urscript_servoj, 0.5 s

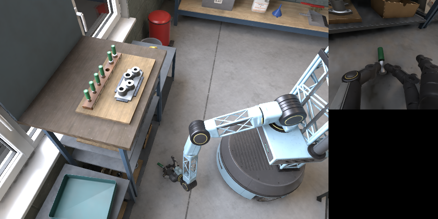R joints -1 104 20 78 53 -73 71, 710 1 30, 52 -64 -56, -73 -68 10, 6, tips 0 -17 175, 30 96 176, 0 12 176, -30 92 177. Torso joints 137. Base. Camera 799 678 1771, -5 -58 -81, -100 6 2
servoj([-0.0182, 1.8076, 0.3578, 1.3669, 0.9244, -1.2711, 1.2415])
rq_move(245)
set_thumb([0.000, -0.017, 0.175])
set_index([0.030, 0.096, 0.176])
set_middle([0.000, 0.012, 0.176])
set_ring([-0.030, 0.092, 0.177])
set_torso([0.137])
set_base([0.000, 0.000, 0.0000])

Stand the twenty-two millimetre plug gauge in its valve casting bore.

servoj([-0.0143, 1.8098, 0.3641, 1.3717, 0.9231, -1.2700, 1.2638])
rq_move(241)
set_thumb([0.000, -0.019, 0.175])
set_index([0.030, 0.095, 0.176])
set_middle([0.000, 0.014, 0.177])
